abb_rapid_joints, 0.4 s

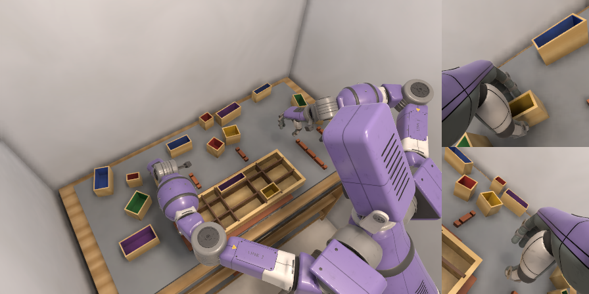R joints 148 64 -113 126 68 -68 67, 495 -217 184, 0 0 -100, 100 0 0, 42, tips 12 23 124, 21 79 125, 4 80 125, -10 40 66. L joints 114 33 -91 51 79 -48 16, 731 250 75, 0 0 -100, -99 11 0, 43, tips 15 -18 124, 24 -76 125, 6 -75 125, -10 -40 66. Torso joints 390. Base. Camera 147 492 1104, 42 -40 -81, -69 -72 0
T_ROB_R: MoveAbsJ [148.2,64.4,-113.5,126.2,67.8,-68.2,67.0], vmax, fine, tool0;
T_ROB_R: g_MoveTo 41.8;
T_ROB_R: Set_thumb [11.7,22.8,124.0];
T_ROB_R: Set_index [21.0,78.9,125.4];
T_ROB_R: Set_middle [4.1,80.4,125.3];
T_ROB_R: Set_ring [-9.8,40.3,66.1];
T_ROB_L: MoveAbsJ [113.5,33.1,-91.0,51.4,78.9,-47.9,16.5], vmax, fine, tool0;
T_ROB_L: g_MoveTo 42.7;
T_ROB_L: Set_thumb [15.0,-17.7,124.0];
T_ROB_L: Set_index [23.5,-75.6,125.2];
T_ROB_L: Set_middle [6.0,-75.1,125.4];
T_ROB_L: Set_ring [-10.0,-40.2,66.3];
Set_torso [389.7];
Set_base [0.0,0.0,0.0];

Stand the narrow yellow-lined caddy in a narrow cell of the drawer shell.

T_ROB_R: g_MoveTo 42.0;
T_ROB_R: Set_thumb [11.5,22.9,123.9];
T_ROB_R: Set_index [21.7,78.8,125.4];
T_ROB_R: Set_middle [4.1,80.2,125.3];
T_ROB_R: Set_ring [-9.8,40.3,66.7];
T_ROB_L: g_MoveTo 13.9;
T_ROB_L: Set_thumb [16.5,-37.9,122.3];
T_ROB_L: Set_index [22.7,-64.6,124.0];
T_ROB_L: Set_middle [3.7,-64.3,123.1];
T_ROB_L: Set_ring [-10.0,-39.5,66.3];
Set_base [0.0,0.1,0.0];
